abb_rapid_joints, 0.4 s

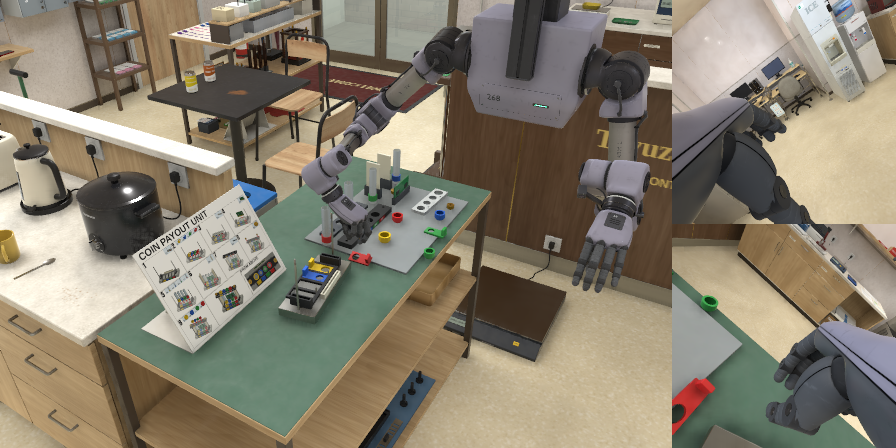R joints -13 44 109 81 -87 -85, 307 -354 147, 1 2 -100, -12 99 2, 23, tips 15 28 125, 22 66 125, 5 66 125, -11 40 66, -27 38 60. L joints 0 12 138 7 -81 11, 471 293 367, 33 -3 -94, -94 -3 -33, 96, tips 15 12 123, 26 -105 124, 5 -106 125, -16 -106 122, -40 -102 103. Torso joints 669. Base. Camera 1551 407 1116, -70 -47 -53, -54 84 -3
T_ROB_R: MoveAbsJ [-12.9,44.2,109.4,80.8,-86.6,-84.7], vmax, fine, tool0;
T_ROB_R: g_MoveTo 23.0;
T_ROB_R: Set_thumb [14.9,27.8,124.7];
T_ROB_R: Set_index [22.1,65.8,125.3];
T_ROB_R: Set_middle [5.0,65.9,124.8];
T_ROB_R: Set_ring [-11.3,40.0,65.8];
T_ROB_R: Set_little [-27.1,37.9,59.7];
T_ROB_L: MoveAbsJ [0.1,11.6,137.6,7.1,-80.6,10.9], vmax, fine, tool0;
T_ROB_L: g_MoveTo 96.0;
T_ROB_L: Set_thumb [15.0,12.0,123.1];
T_ROB_L: Set_index [25.9,-105.4,124.4];
T_ROB_L: Set_middle [5.0,-106.2,125.3];
T_ROB_L: Set_ring [-16.1,-106.3,121.7];
T_ROB_L: Set_little [-39.7,-102.0,103.2];
Set_torso [668.6];
Set_base [0.0,0.0,0.0];

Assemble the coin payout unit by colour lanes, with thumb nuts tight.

T_ROB_R: MoveAbsJ [-13.0,44.2,109.4,80.7,-86.6,-84.7], vmax, fine, tool0;
T_ROB_R: Set_thumb [15.0,27.3,124.2];
T_ROB_R: Set_index [22.4,66.3,124.6];
T_ROB_R: Set_ring [-11.4,40.0,65.9];
T_ROB_R: Set_little [-27.3,37.8,59.8];
T_ROB_L: MoveAbsJ [0.0,11.8,137.7,7.2,-80.5,11.0], vmax, fine, tool0;
Set_base [-95.0,43.7,-2.5];
